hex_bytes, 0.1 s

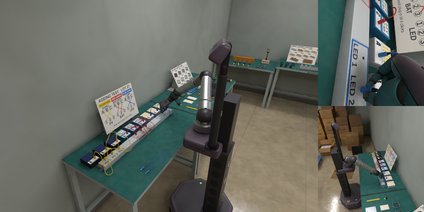R 40 975 1718, -16 93 34, -88 2 -47, 0, tips 14 38 124, 16 58 126, 7 45 63, -10 43 56, -22 41 51. Base. Camera 1040, 0 47 88, 100 0 0

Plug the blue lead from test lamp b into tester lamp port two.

802800809800800800FFF7E87198677DA8D986780080081A8007DA81A80D80081A800800800
